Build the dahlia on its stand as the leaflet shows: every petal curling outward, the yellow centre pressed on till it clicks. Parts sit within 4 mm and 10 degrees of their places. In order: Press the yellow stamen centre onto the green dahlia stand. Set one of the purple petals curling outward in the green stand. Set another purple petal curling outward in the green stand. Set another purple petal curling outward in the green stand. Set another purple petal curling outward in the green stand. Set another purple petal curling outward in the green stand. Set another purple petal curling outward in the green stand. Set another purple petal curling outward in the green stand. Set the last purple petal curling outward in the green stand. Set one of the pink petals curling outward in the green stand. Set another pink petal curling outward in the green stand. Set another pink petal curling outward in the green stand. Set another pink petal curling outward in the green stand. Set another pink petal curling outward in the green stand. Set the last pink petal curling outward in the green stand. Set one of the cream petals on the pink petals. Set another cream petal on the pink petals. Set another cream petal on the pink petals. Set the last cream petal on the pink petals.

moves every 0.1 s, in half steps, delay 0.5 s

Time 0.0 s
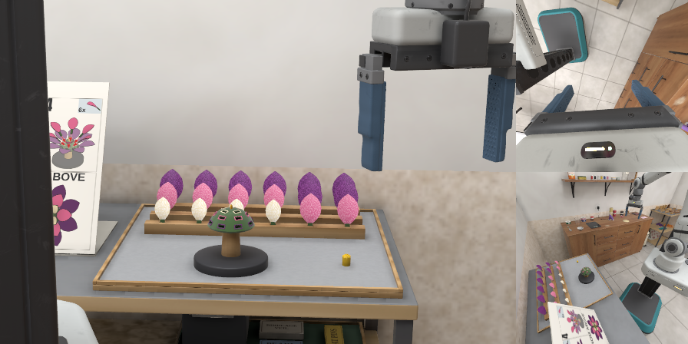C513 R539539429500600500594500534110e451449439

hold
R500504500
R500516500e500516500
R500532500e500534500
R498548501e500546500
R500554500e502546499
R500554500e502546499
R500550500e502546499
R500544500e500544500
R501540502e498544501
R501542502e500546500
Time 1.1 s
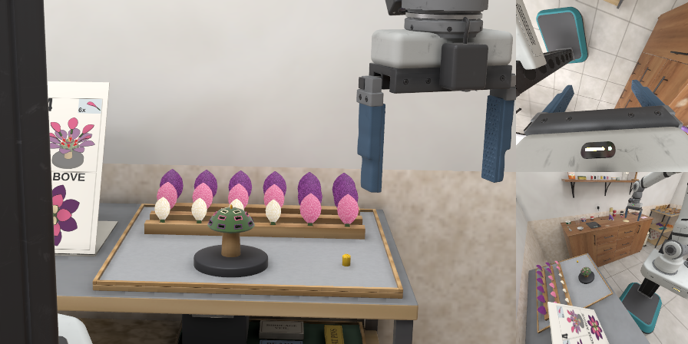C513 R539546429500600500594501534110e451457439

R500544500e498546501
R500540500e498544501
R500526500e496540500
hold
hold
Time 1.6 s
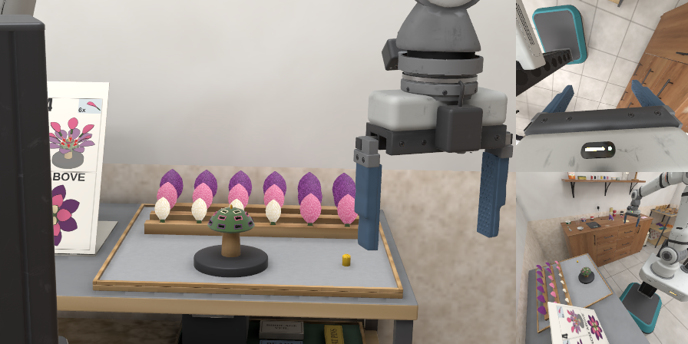C513 R539557429500600500594500534110e451466439

R500500500
hold
hold
R500504517500500500460
R500508539500502500460
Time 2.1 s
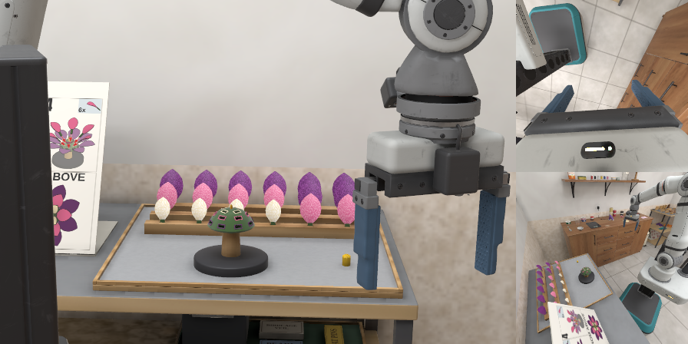C513 R539565430500600500594501534110e451476439

R500512566500504500460
R498516586500506500460
R501522609500508500460
R501528626500510500460
R500530635502512499460
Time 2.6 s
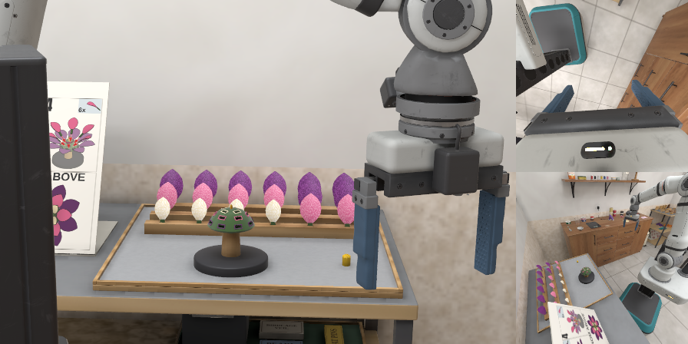C513 R539566431500600500594500534107e451475440

R500530635502512499468
R500528635502512499500
R501530637503512501500
R501530637503514501500
R501530637502514499500
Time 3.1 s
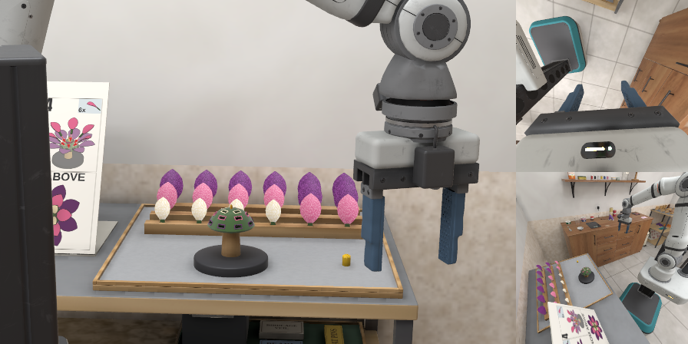C513 R539570453500600499596501528066e453476444

R501530637502514499500
R501530637502514499500
R502532636502514499500
R502532636500514500500
R502534636501514502500
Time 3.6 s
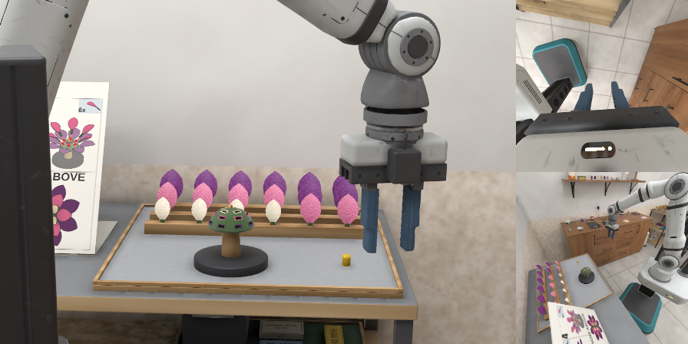C513 R539578487500600500598500518034e461479455

R502534636503512501500
R502536636502512499500
R501536632502510499500
R502536619502508499500
R502532600502508499500
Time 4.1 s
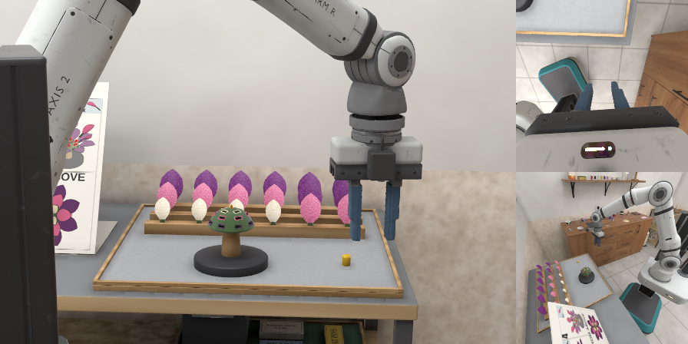C513 R540585521500600499600500506034e470487472

R502528572
R501524549
R502516523
hold
hold
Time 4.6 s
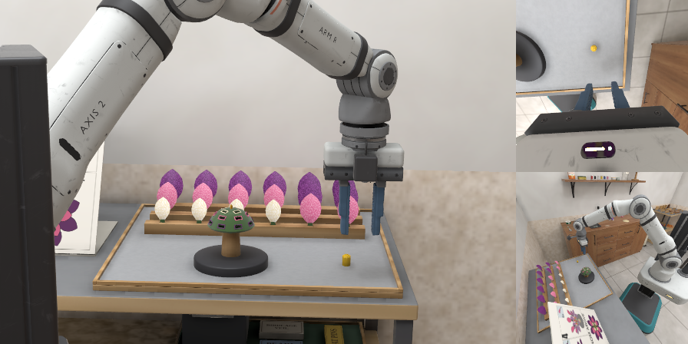C513 R540594554500600499600500496034e478502492

hold
R500498500500502500500
R500500500
R493510505
R488520509
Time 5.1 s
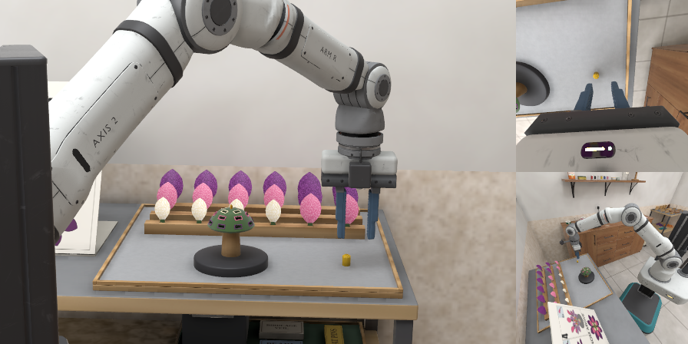C513 R540599565500600500600500494034e481510499

R483526513
R485526512
R491530505
R496532501
R500528500
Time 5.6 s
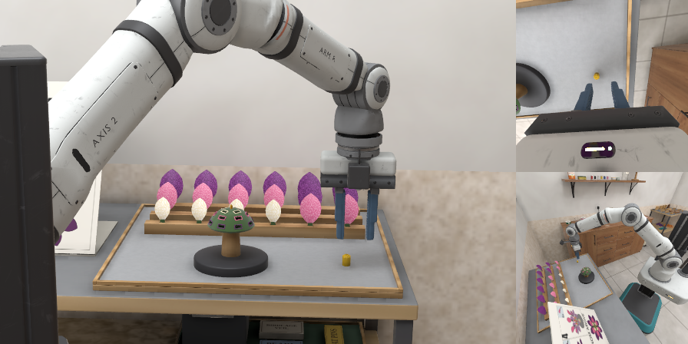C513 R540600565500600500600500493034e481510499

R500520500
R500512500
hold
hold
hold
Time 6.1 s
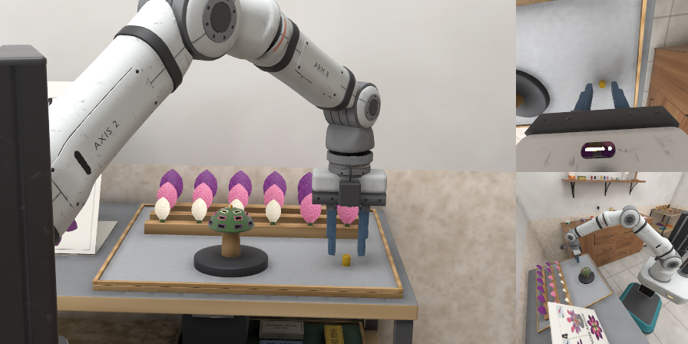C513 R537608567500600500600500493034e481512502

R500500500500500500466
hold
hold
hold
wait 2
R500496500
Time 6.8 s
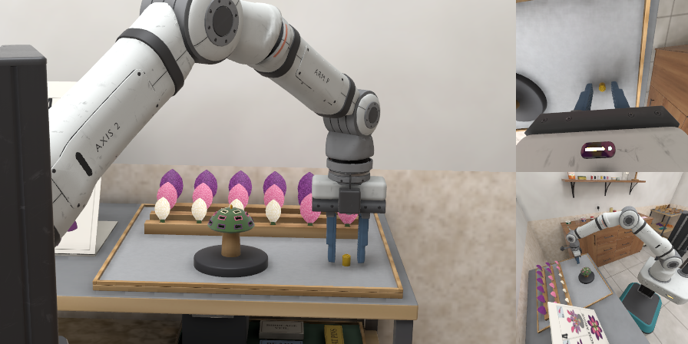C513 R537610567500600500600500493034e481513502

R497480499
R493458498
R468440499
R437430498
R406426499
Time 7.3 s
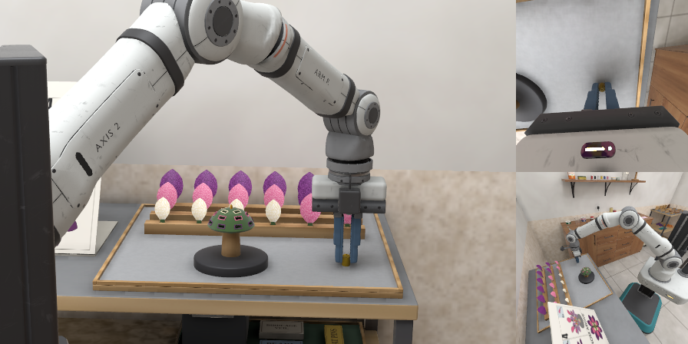C513 R537610567500600500600500493012e481513502

R388426498
R377430497
R377438497
R388450498
R405464498
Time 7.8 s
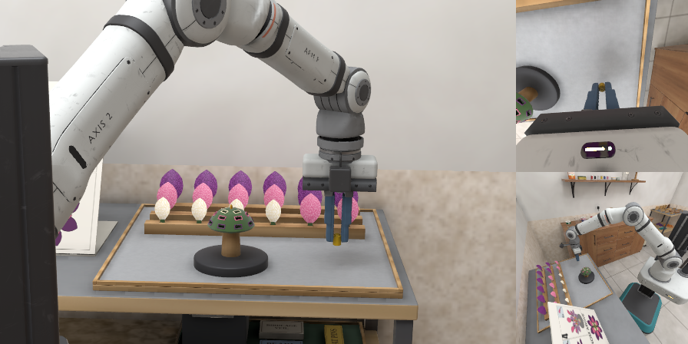C513 R531600567500600500600500493012e476506500

R431484498
R455498500
R479506501
hold
hold
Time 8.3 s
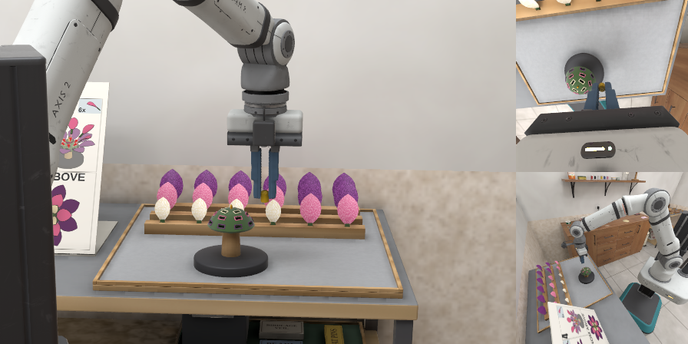C513 R503583567501600500600499493012e458491492

hold
hold
R501510497
R501518497
R501520497
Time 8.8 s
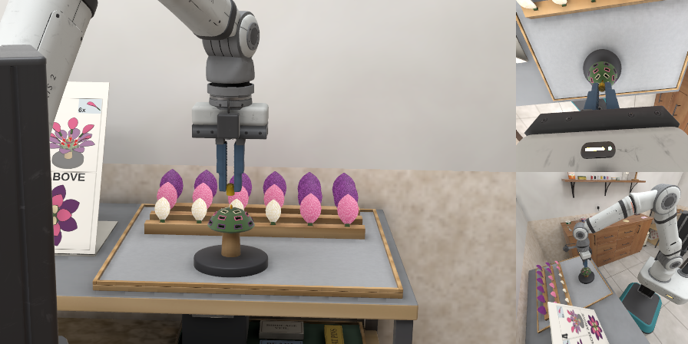C513 R492582567500600500600500493012e453488489

R500516500
R500512500
R500512500
R500512500
R500514500
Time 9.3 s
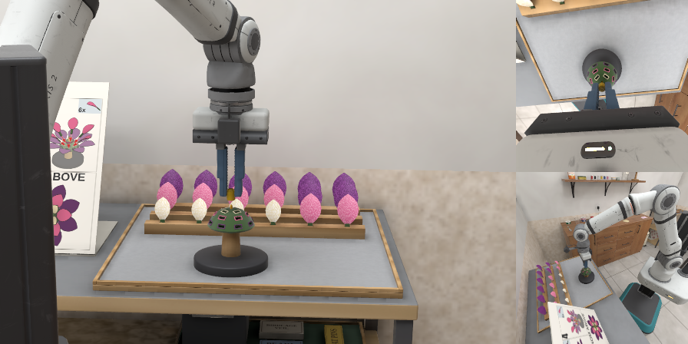C513 R492584567500600500600500493012e453489490

R499514498
R499518498
R499524498
R499528498
hold
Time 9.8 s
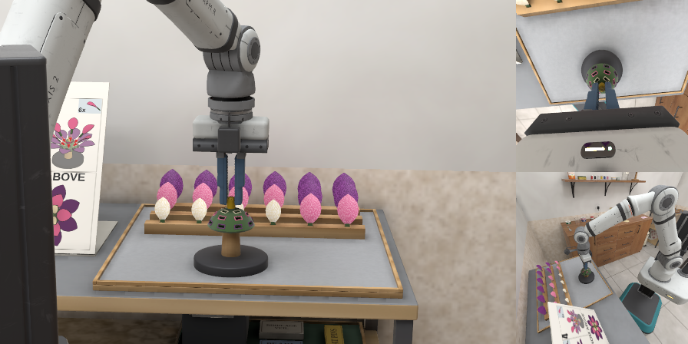C513 R492587567500600500600500493012e454489491

hold
R499520498
R499512498
R499504498
R499498498
hold
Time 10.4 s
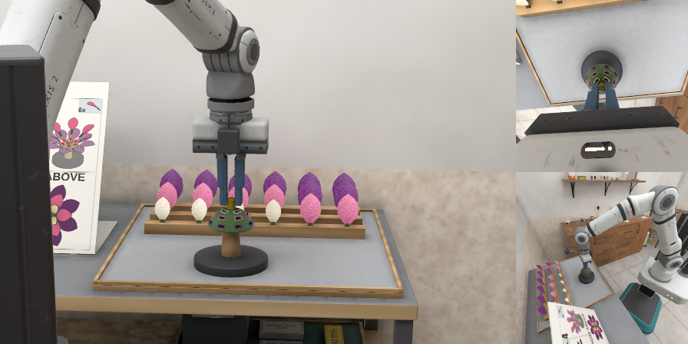C513 R492587567501600501600499493012e454489491

hold
R499498498500500500540
R499498498500500500540
R499498498500500500540
R499498498500500500538
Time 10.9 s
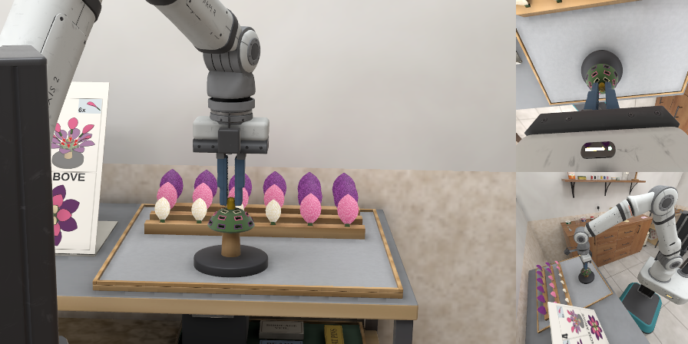C513 R492587567500600500600500493012e454489491

hold
hold
hold
hold
R500498500
R500484500
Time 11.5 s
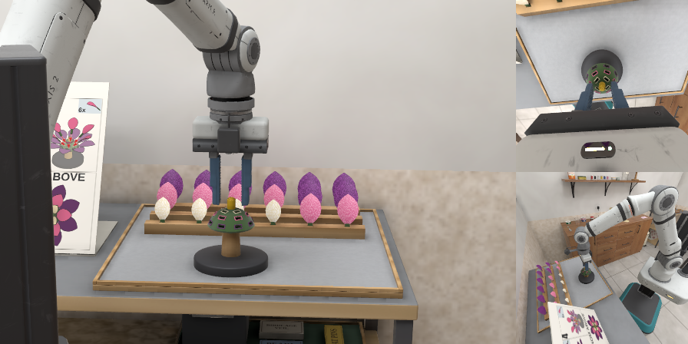C513 R492587567500600500600500493042e454489491

R503470503
R522466519506500500500
R547472540513500499500
R571486563522500500500
R585500577529500498500
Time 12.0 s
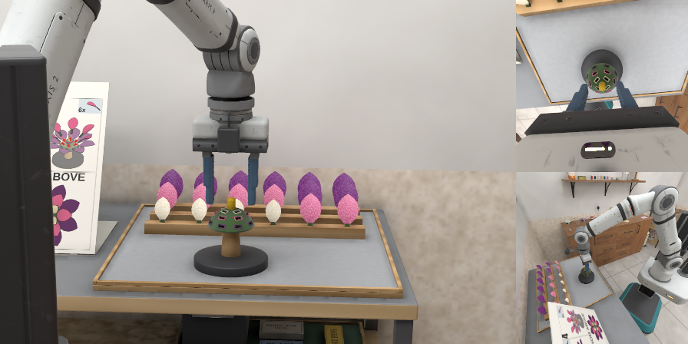C513 R492587567500600500600500493053e454489491

R592510585535500497500
R595514586537500497500
R595516586540500498500
R595518586540500498500
R593522587538500498500
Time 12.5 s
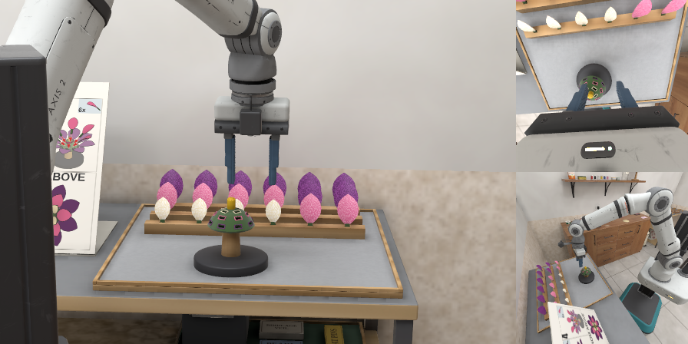C513 R502580576500599510600500493053e457491492

R590526584535500497500
R578528575531500497500
R565526563525500497500
R544524548516500498500
R528522534510502498500
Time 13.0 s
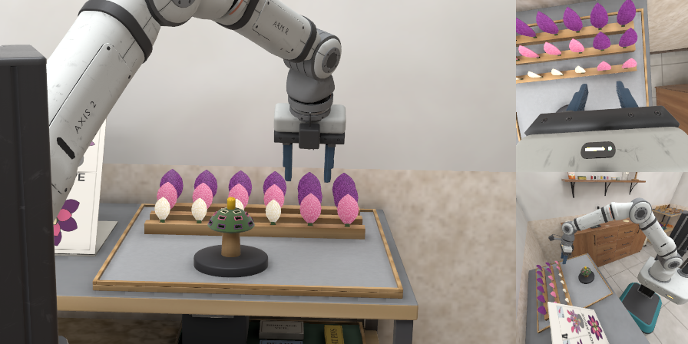C513 R526584597502591541600500493053e470502499

R513512517506502500500
R505504507
hold
R500500500
hold
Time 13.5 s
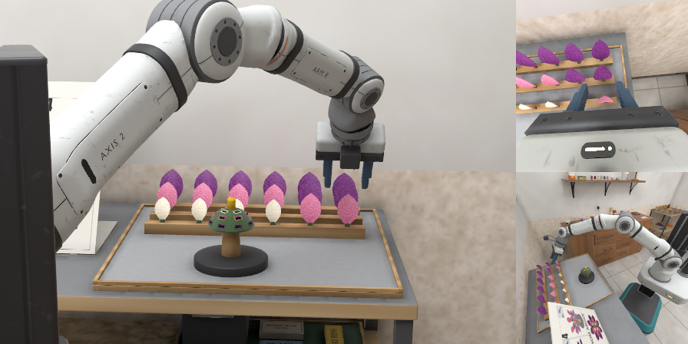C513 R542591612503581558600500494053e482519507

R497504503
R494514513
R493522520
R497526520
R500522517
R501518513
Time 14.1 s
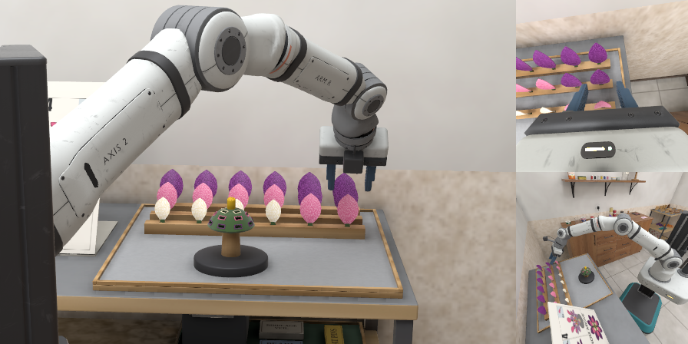C513 R543592614504580560600500493053e483522509

R499512509
R500506504
hold
hold
hold
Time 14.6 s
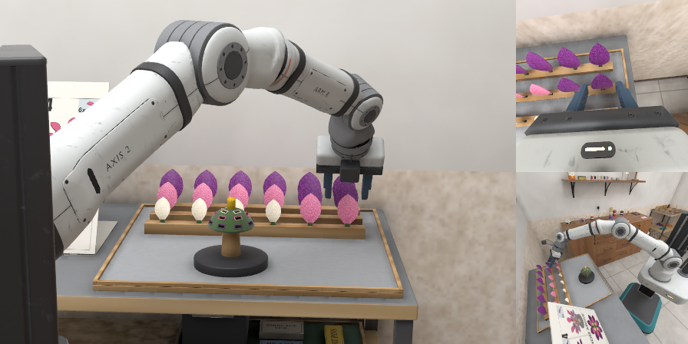C513 R542598618504580560600500493053e484527512

R500498500500500500486
hold
hold
hold
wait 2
R502490499
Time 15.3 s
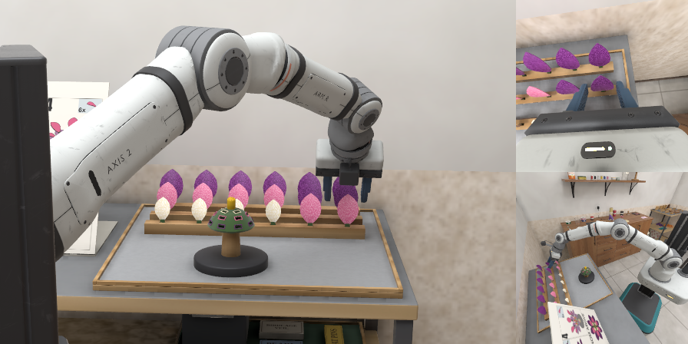C513 R542598619504580560600500493051e484528512

R502472499
R498448494496510500500
R492430486489528500500
R480424469482550503500
R471428447475566507500
R462442429473578513500
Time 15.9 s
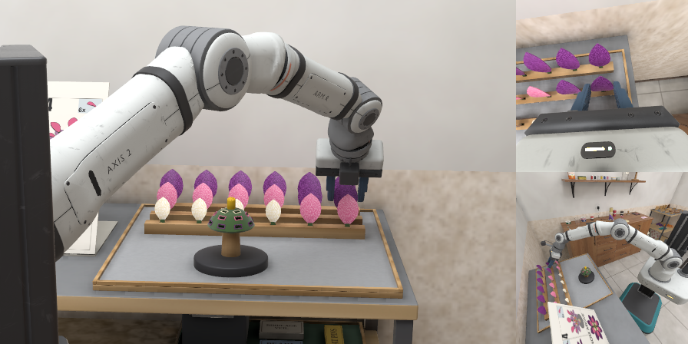C513 R542598619504580560600500493042e484528512

R459460419472584517500
R456476418474586521500
R456488418476586526500
R456494418481586529500
R456500418484588532500
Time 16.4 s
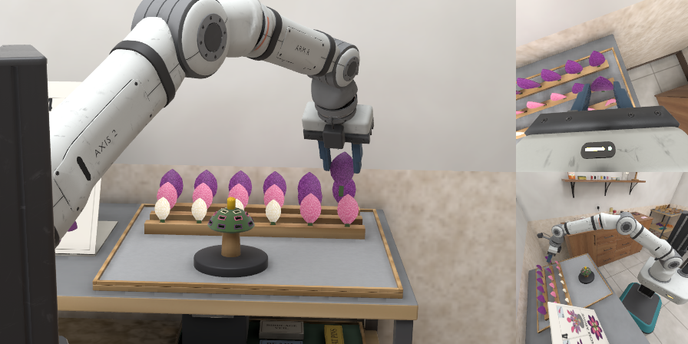C513 R538581611520588544591500458042e473513509

R455504421489588532500
R455506421494588534500
R455510421499588537500
R454510419505588535500
R455514421508586533500
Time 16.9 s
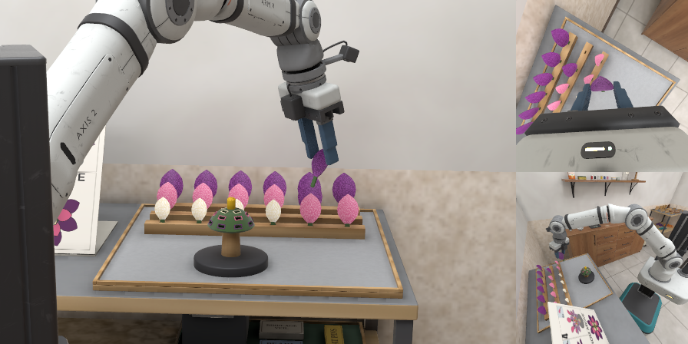C513 R529576594522597513545501411042e468507506

R452516420514584531500
R452518420517582528500
R452522418519580523500
R453524422520572518500
R459526430518560513500
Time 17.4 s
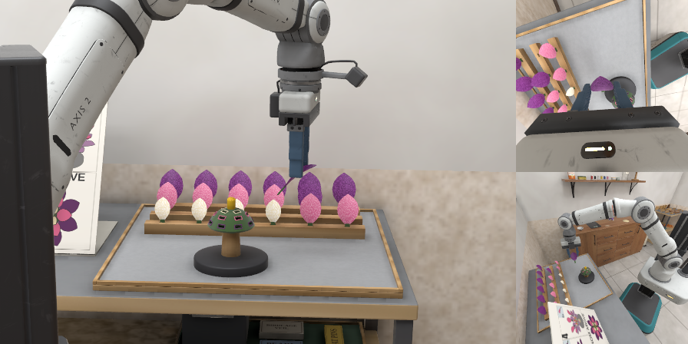C513 R517577574498600501471501404042e467499498

R466526449514544508500
R475524469508528505500
R485518484505516502500
R493510494
hold
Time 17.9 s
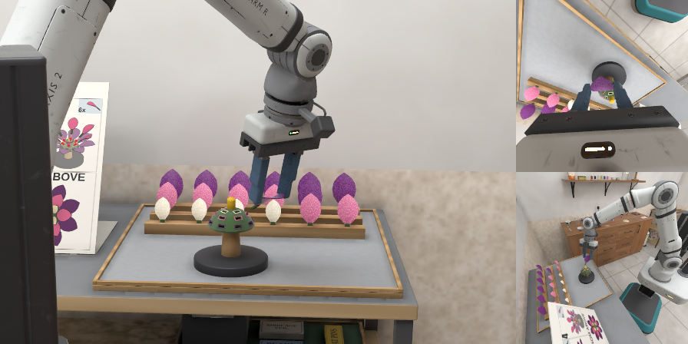C513 R505582555484596524416500445042e459484477

hold
hold
hold
R498502505501500502500
R497506510
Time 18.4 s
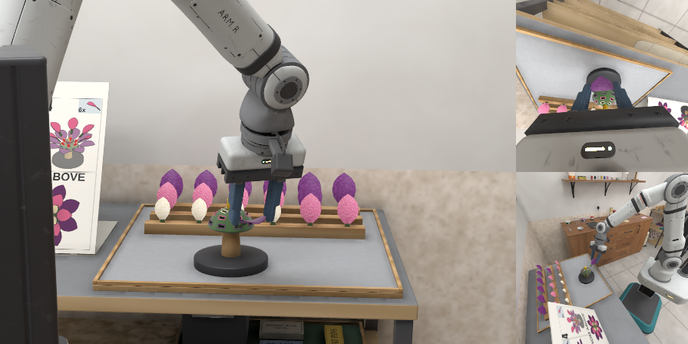C513 R500587547488593535406500467042e454480469

R496506512
R495506510502500499500
R495504510
R497506510
R497506510
R497506510
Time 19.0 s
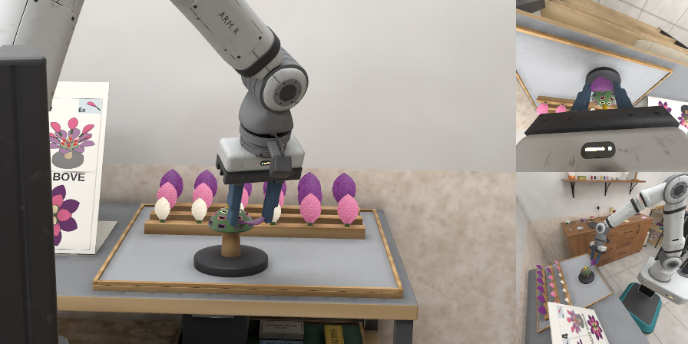C513 R499588549487593535406499467042e455481470

R497504510
R497504510
hold
hold
R498500501500500500510
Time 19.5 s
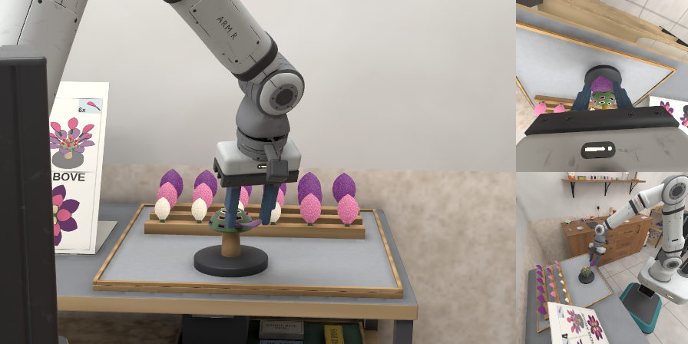C513 R498589551487592536406500467042e455481472

R498500501500500500505
hold
hold
hold
R502490495
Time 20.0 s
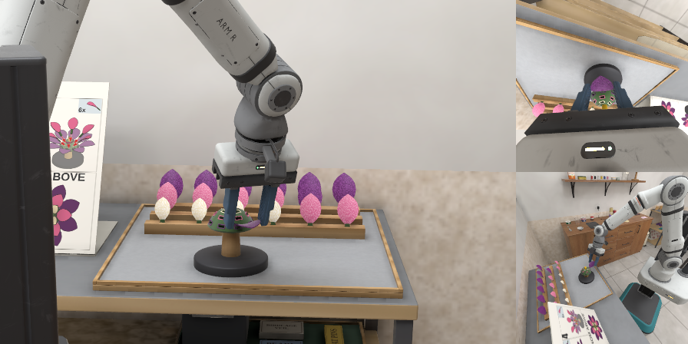C513 R498590552487592536406500467042e455482473

R505474490
R515466505495488498500
R527470532487468494500
R541484562479448489500
R548492576475434484500
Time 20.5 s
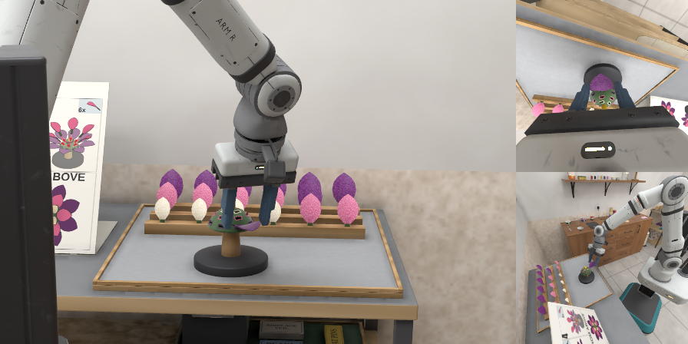C513 R498590552487592536406500467047e455482473

R548498582474426478500
R548502582477420472500
R545504579479418467500
R544504575485416465500
R543506574490416463500
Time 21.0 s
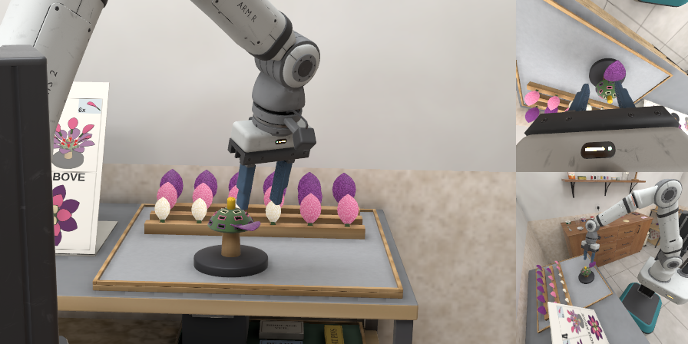C513 R505584561485597520420500439047e461487482

R542506572496416461500
R542506572501416459500
R540506572506416459500
R540508572513416461500
R540508572519416465500
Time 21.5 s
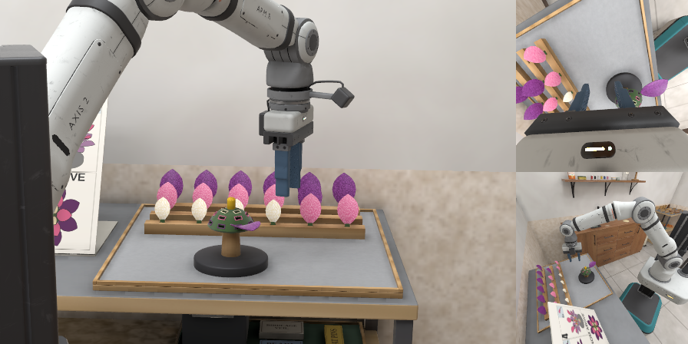C513 R517585580507600498480500402047e466503503

R542506572522416468500
R542508572526420473500
R539510569528426477500
R534508562528438483500
R534508556525444488500
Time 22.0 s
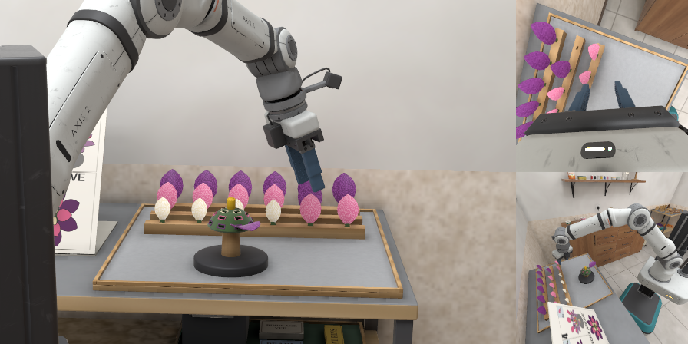C513 R526587596533593516544500410047e464506508

R535510557524448491500
R538514560525448493500
R533514558524454495500
R527512548520466497500
R516510530515478499500
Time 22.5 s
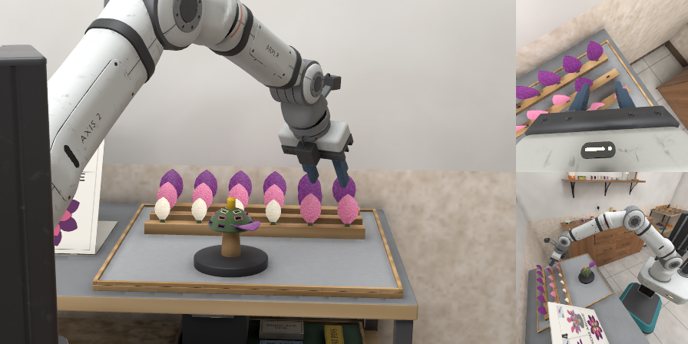C513 R535589613528580554589500454047e470510507

R508504514
hold
hold
hold
R498508507500500500506
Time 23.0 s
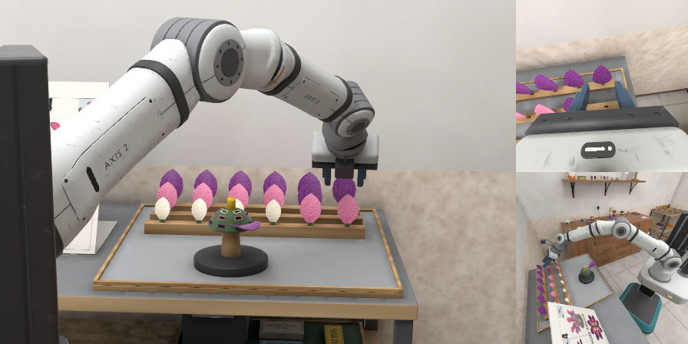C513 R542593627507568573600500491047e483526512

R497514516
R498520522
R502518523
R503514518
R501512515
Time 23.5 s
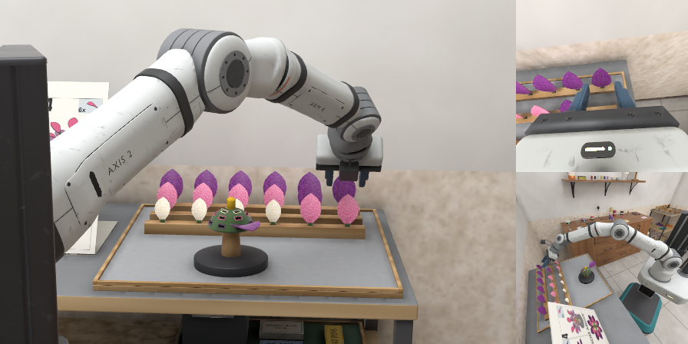C513 R543594628505566575600500493047e484529513

hold
R499502503
hold
hold
R500500500500500500486
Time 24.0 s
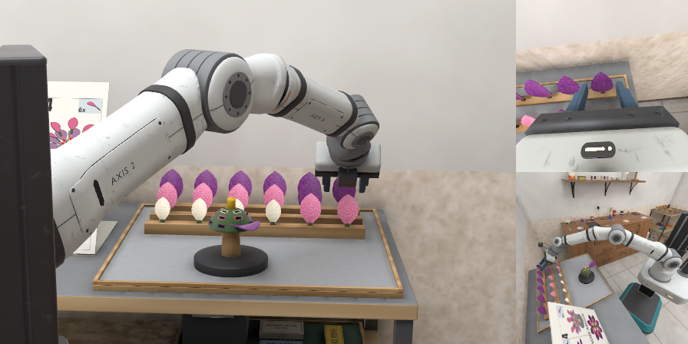C513 R543598633505566575600500493053e485537516

hold
hold
hold
hold
hold
R500488500
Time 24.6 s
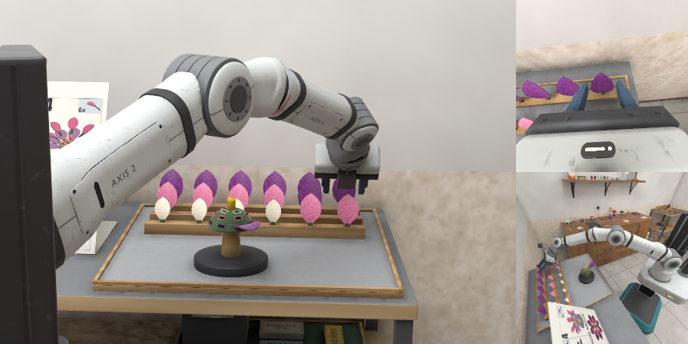C513 R543599633505566575600500493047e485537517

R500468500
R493454481
R481452445
R472460414494512502500
R466472399482534505500
R463484403472550506500
R467488418469554508500
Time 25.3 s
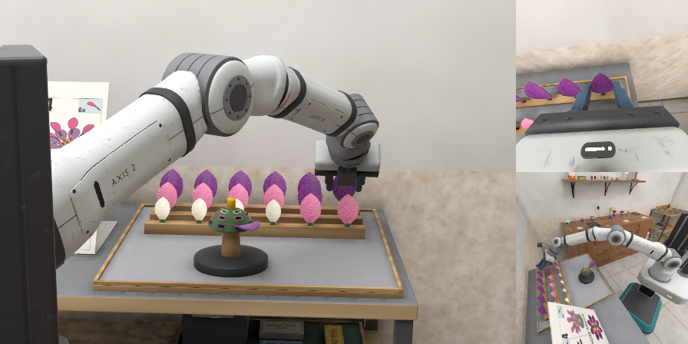C513 R543596633505566575600500493042e485536516

R474490433472552511500
R478496438473554513500
R476496430470564518500
R472492421469576525500
R473492416469584531500
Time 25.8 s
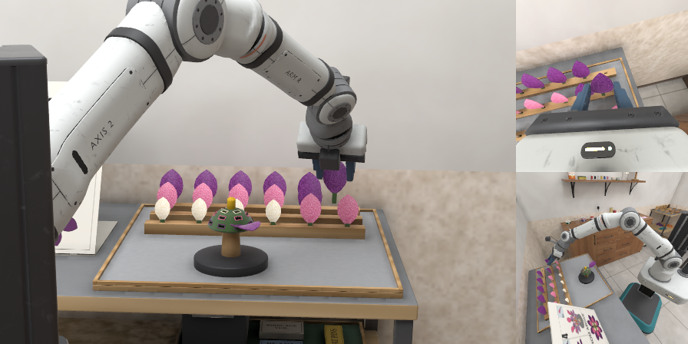C513 R536588615517573567597501475042e475510505

R470494415471586537500
R467498414478586543500
R467498412483586545500
R465498408490586547500
R461500410496584544500
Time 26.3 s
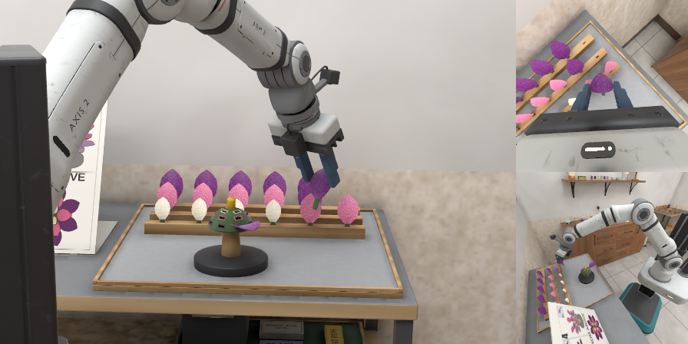C513 R529586597531589533571501430042e465502502

R461502414502574540500
R465504424506560532500
R471508445507542523500
R478512464504528516500
R487510483
